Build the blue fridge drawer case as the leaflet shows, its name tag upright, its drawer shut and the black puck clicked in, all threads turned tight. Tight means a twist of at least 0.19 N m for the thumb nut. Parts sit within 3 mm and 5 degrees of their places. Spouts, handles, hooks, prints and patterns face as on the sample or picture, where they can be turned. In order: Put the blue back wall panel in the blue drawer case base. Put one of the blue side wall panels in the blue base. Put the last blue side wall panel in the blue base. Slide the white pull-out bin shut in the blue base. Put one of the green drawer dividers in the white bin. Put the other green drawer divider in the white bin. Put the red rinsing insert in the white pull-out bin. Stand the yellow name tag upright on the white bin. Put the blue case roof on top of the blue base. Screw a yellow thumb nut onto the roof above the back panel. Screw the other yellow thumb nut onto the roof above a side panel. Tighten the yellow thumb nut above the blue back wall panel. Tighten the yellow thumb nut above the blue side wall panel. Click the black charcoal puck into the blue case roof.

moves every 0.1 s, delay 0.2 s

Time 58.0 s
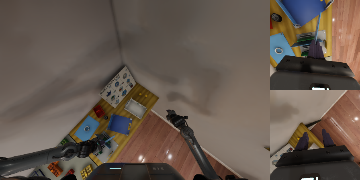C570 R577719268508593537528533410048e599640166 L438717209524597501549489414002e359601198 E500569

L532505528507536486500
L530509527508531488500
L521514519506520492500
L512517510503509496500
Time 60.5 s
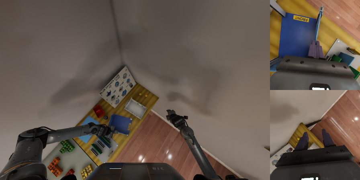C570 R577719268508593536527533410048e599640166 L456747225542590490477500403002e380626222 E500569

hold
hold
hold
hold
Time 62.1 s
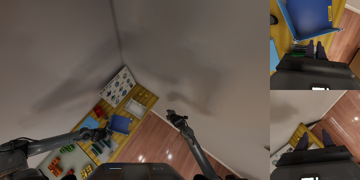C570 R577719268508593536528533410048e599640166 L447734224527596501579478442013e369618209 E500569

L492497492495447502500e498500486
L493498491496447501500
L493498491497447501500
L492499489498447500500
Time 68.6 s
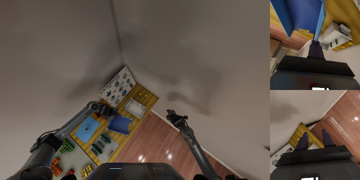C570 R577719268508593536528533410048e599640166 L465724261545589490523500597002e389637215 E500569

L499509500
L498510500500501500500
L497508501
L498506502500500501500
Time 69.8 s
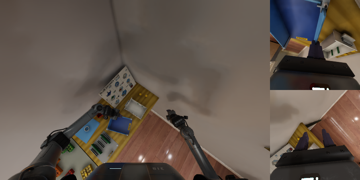C570 R577719268508593536528533410048e599640166 L465742261542590490523500597002e396641217 E500569

L500508500500500500500
hold
L500502500
hold
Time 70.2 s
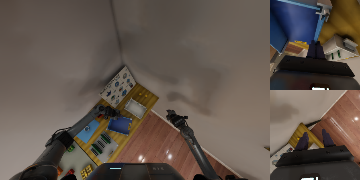C570 R577719268508593536528533410048e599640166 L464748261541591490523501597014e400643218 E500569

hold
hold
hold
L495490501
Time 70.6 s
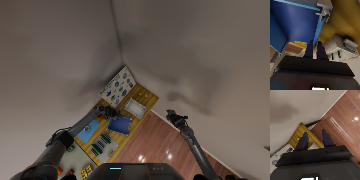C570 R577719268508593536528533410048e599640166 L465748261541590490523501597016e400643218 E500569

L491479504500498501500
L489468512499490505500
L493463522498479509517
L507472536499467512500
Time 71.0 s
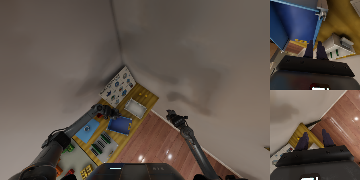C570 R577719268508593536528533410048e599640166 L463743262541591490522501598016e397642217 E500569

L521486547500457515500
L532496551498453515500
L533503549494454513500
L529513542491458512500
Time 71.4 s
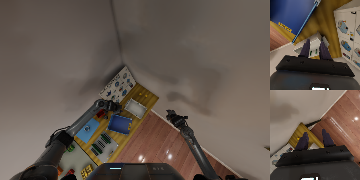C570 R577719268508593536527533410048e599640166 L466731280522597506466502594033e400643219 E500569

L524522532490464511500
L516525517494476508500
L507523507498487504500
L500515501500495502500
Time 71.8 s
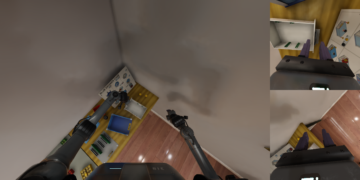C570 R577719269508593537528533410048e599640166 L478738297503600500419502558033e429646234 E500569

hold
hold
hold
L500511500
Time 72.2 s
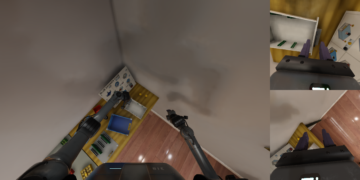C570 R577719268508593536528533410048e599640166 L479743298500600500415500552033e435645237 E500569

L500521500
L500524499
L500522500500500500467
L500514500
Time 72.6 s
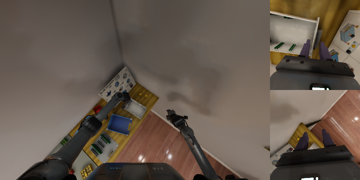C570 R577719268508593536527533410048e599640166 L479749298500600500415500552033e437644239 E500569

L500506500
L499502500
hold
hold
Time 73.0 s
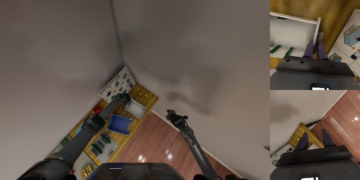C570 R577719268508593536528533410048e599640166 L478754298500600500415500552011e442643241 E500569

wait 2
L500490500
L500478500500501500500
L500466500500506500500
L500457500500513500500
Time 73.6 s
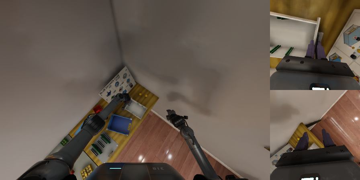C570 R577719268508593536528533410048e599640166 L479753298500600500415500552010e440643240 E500569

L500457499499523500500
L500463497499531500500
L502467493499535499500
L502470487499536500500
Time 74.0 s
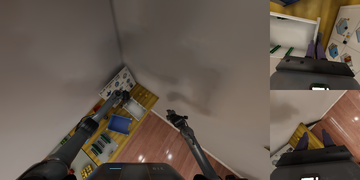C570 R577719268508593536527533410048e599640166 L478736297499600500427499569010e432645237 E500569

L503475481500535500500
L504480475499535500500
L505486471499535500500e490498501
L507490470499535500500e482491510
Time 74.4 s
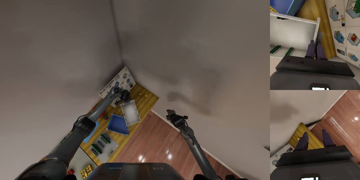C570 R577719268508593536527533410048e599640166 L479722292500600501473499596010e427644237 E500569

L506495467499535500500e481488512
L505499466499535500500e482488512
L505501466499535500500e484486516
L505500467499534500500e488483519
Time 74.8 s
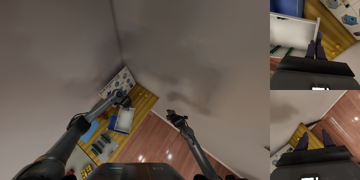C570 R577719269508593537527533410048e599640166 L482717279500600501526499597010e420641239 E500569

L505499467499534500500e493481521
L506500466499535500500e497480522
L505501467499535500500e502482522
L505501468499534500500e505489514
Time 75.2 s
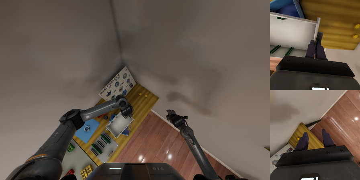C570 R577719268508593536527533410048e599640166 L485717264500600501572499569010e414634247 E500569

L505502467499534501500e507497506
L505505467500534501500
L505512468500533500500
L505518471499529500500
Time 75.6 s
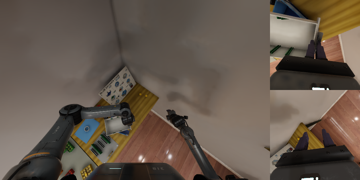C570 R577719268508593536527533410048e599640166 L487718249500600500597500522010e416629253 E500569

L503521481499519500500e506509492
L502520492500509500500e502509491
L499513497
L500504499501501500500
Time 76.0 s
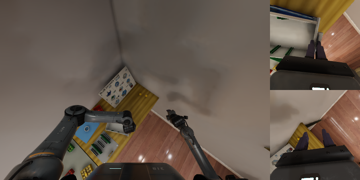C570 R577719268508593536528533410048e599640166 L489726237500600500598500480010e419632251 E500569

hold
hold
L500504500
L500510499499501500500
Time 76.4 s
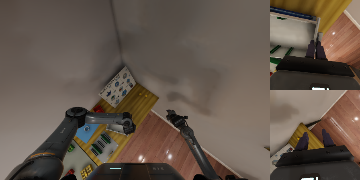C570 R577719268508593536528533410048e599640166 L489729236500600500597500477010e419633250 E500569

L500513499
L499513500
L499516500
L500520500
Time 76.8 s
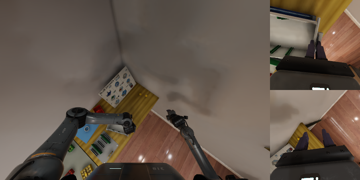C570 R577719268508593536527533410048e599640166 L490733236501600499597499476010e420634249 E500569

L500524500
L500526500
L500524500
L500520500
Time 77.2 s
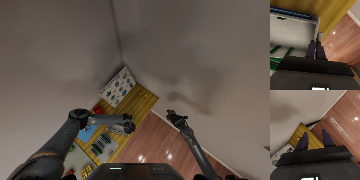C570 R577719268508593536527533410048e599640166 L489742236501600499597499476010e422636247 E500569

L500514500
L500509500
L498505500
L498503501500500500515
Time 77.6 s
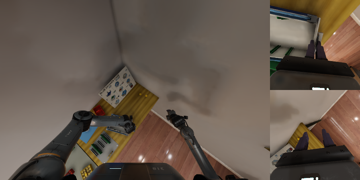C570 R577719268508593536528533410048e599640166 L489751236501600499597499476010e425638245 E500569

L498502500
L498501500500500500500
hold
L499501500
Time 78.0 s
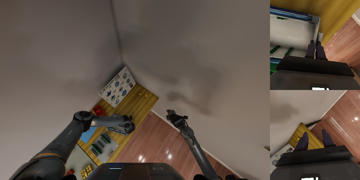C570 R577719268508593536528533410048e599640166 L489752236501600500597499476010e425639245 E500569

hold
hold
L500500500
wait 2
L500488500
L498476499
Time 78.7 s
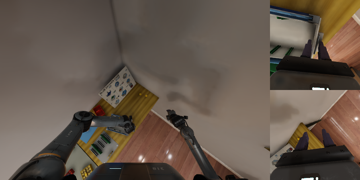C570 R577719268508593536527533410048e599640166 L489753236500600500597500476025e425639245 E500569

L490465494502496500500
L482461487504492498494
L478473484505491494500
L478489483506491490500
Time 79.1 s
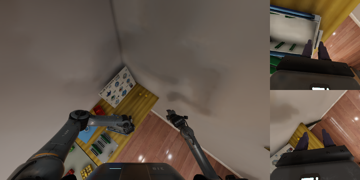C570 R577719268508593537528533410048e599640166 L488746236501600500597499477025e419637246 E500569

L479495482507491488500
L479495482507490487500
L476496482506489487500e467487487
L474498480505488487500e466495472
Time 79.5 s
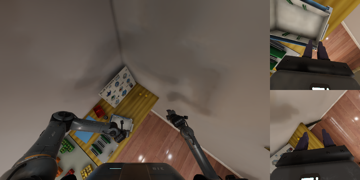C570 R577719268508593536528533410048e599640166 L478735227513599511599488491019e401630243 E500569

L473499479505488487500e467500460
L467499476505485490500e466501448
L456499470503479495500e466499435
L448501463500475500500e470495431
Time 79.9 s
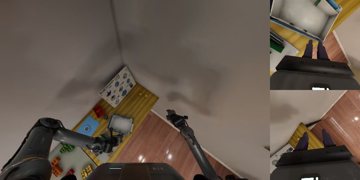C570 R577719268508593536528533410048e599640166 L467734218528593522595470507019e386627232 E500569

L444502461499473505500e480494443
L443502462498472513500
L442502463496470523500
L443505463497471526500
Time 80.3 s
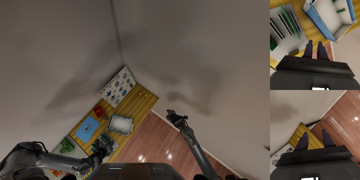C570 R577719268508593536527533410048e599640166 L446734203519593531586469540019e374626205 E500569

L445510465500474523500
L455515476501481516500
L472520491502490508500
L486517500
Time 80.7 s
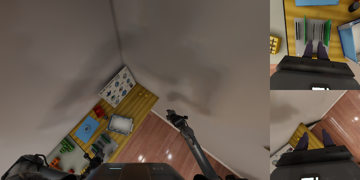C570 R577719268508593536527533410048e599640166 L421736187475593527567497574019e379631192 E500569

L496508500
hold
hold
L496509504
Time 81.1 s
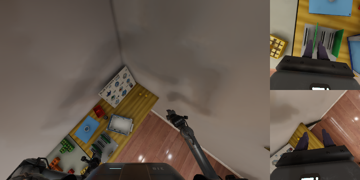C570 R577719268508593536527533410048e599640166 L413743184466591526560500580019e381632189 E500569

L493519506
L491522507e502502504
L492521506500499499480
L495514505
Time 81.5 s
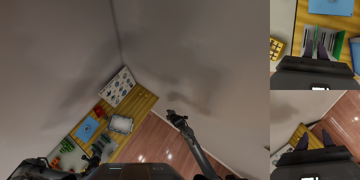C570 R577719268508593536527533410048e599640166 L412747186466590526561500580019e381633189 E500569

L498506500499500500500
hold
hold
hold
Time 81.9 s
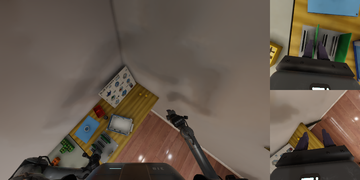C570 R577719268508593536528533410048e599640166 L409753188466591525560500580019e382633190 E500569

hold
L500500501
hold
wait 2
L500491500
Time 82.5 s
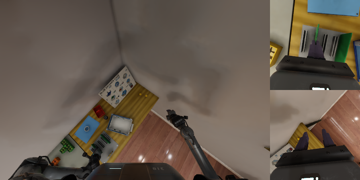C570 R577719268508593536528533410048e599640166 L409753188466591525560500580002e382633190 E500569

L500479500500501500500
L501466502500504499500
L505456505499509499500
L514453513499516499500
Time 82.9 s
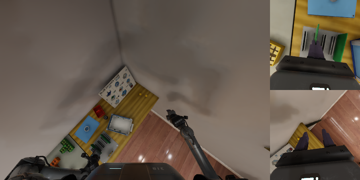C570 R577719268508593536528533410048e599640166 L409747188467591525561500579002e379631191 E500569

L525458523499521498500e490489506
L535472533499524499500e497497507
L541485540500525499500
L546494543501525498500
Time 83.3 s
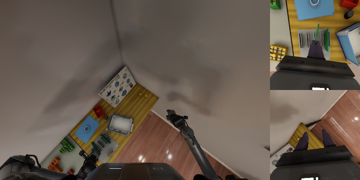C570 R577719268508593536528533410048e599640166 L417728195476592530579500561002e373624194 E500569

L545499542502525499500
L545500542502524500500
L545500542502524500500
L544500542503524500500e511505527
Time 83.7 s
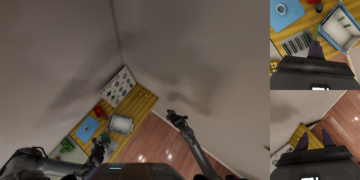C570 R577719268508593536527533410048e599640166 L437726214490592538596499526002e376628201 E500569

L543501541504524500500e512505528
L541505538504521500500e514506525
L536510534504517500500
L525514523503511500500
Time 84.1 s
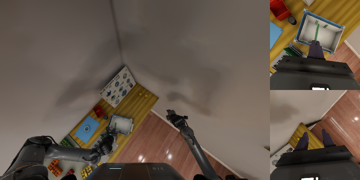C570 R577719268508593537528533410048e599640166 L454726231503590543600499494002e381631213 E500569

L512516510
L504511503500501500500
hold
hold
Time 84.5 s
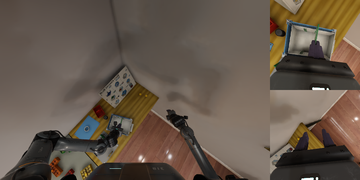C570 R577719268508593536528533410048e599640166 L465732242510588546597501477002e387634219 E500569

hold
L500505500500500499500
L501510499
L501510498
L500507498
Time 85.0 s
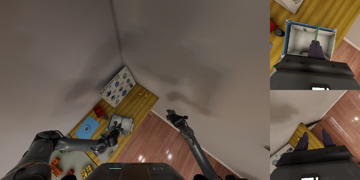C570 R577719268508593536528533410048e599640166 L465734242511588546597500477002e388635219 E500569

L499506499499500500500
L500507500497500501500
L501509502496500501500
L500513502497500501500
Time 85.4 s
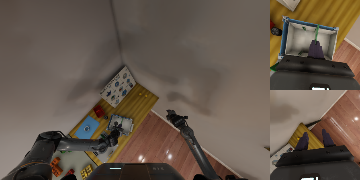C570 R577719268508593536527533410048e599640166 L465737241511588545597500477002e389636218 E500569

L499520501
L500525500499500500500
L500522500
L499517499500500500514
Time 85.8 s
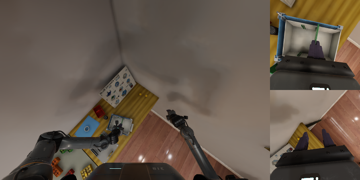C570 R577719268508593536527533410048e599640166 L465744242510590542597500476002e391638218 E500569

L499511500
L500505500
hold
hold
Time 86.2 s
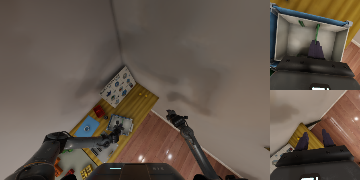C570 R577719268508593536528533410048e599640166 L465752242510591541597500477002e395641217 E500569

L500501500
hold
hold
hold
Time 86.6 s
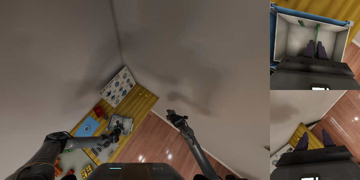C570 R577719268508593536528533410048e599640166 L465752242510591541597500477016e395641217 E500569

hold
L499490496
L497479490499499500500
L491470482498492498500
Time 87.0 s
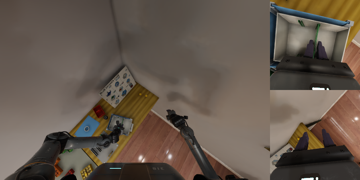C570 R577719268508593536528533410048e599640166 L465752242510590541597500477016e395641217 E500569

L485466474497482495503
L475472464496471493500
L466482458495463493500
L459492455496459497500
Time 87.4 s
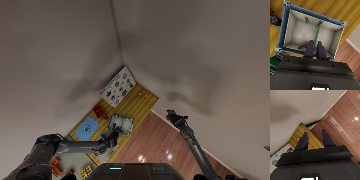C570 R577719268508593536528533410048e599640166 L462740234508591540599496490016e387636213 E500569

L455500456497456502500
L456507460499457508500
L460512468500462511500e519516480
L472516482501474508500
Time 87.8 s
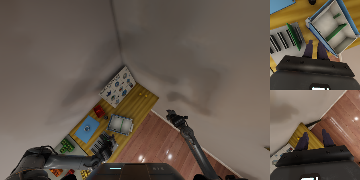C570 R577719268508593536527533410048e599640166 L445735215490594534587492549019e382634199 E500569

L482518495501487504500
L491512499501495502500
L497504500
hold
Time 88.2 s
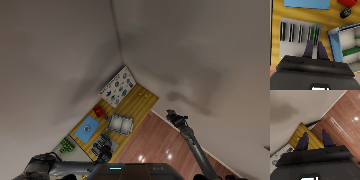C570 R577719268508593536528533410048e599640166 L432741206468591526561500579019e387638192 E500569

hold
L496509503
L493519506
L491522507
